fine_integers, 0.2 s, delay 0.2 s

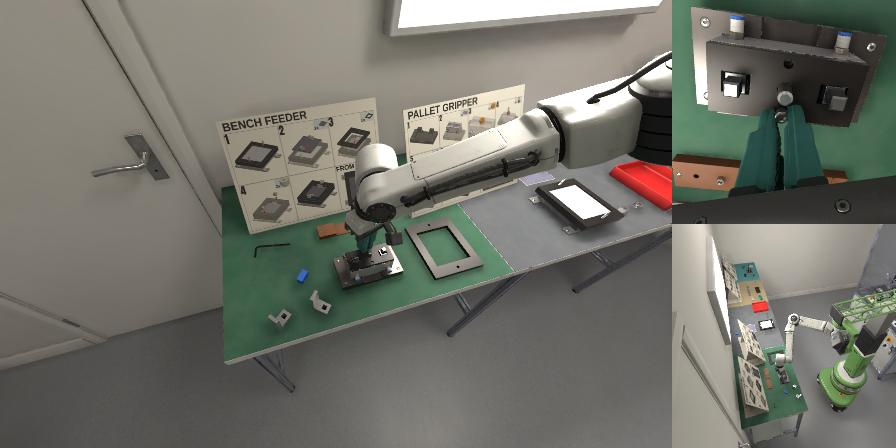R 816 -29 71, 0 0 -100, -24 97 0, 9. Base. Head -22 50. Camera 514 167 577, 59 -23 -77, -37 -93 0
81597,-2863,7090,-3738,31176,73,866,0,0,0,-3773,8810

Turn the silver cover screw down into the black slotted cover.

81350,-3701,7139,11395,29313,25,37,-1,-2,-1,-3791,8792
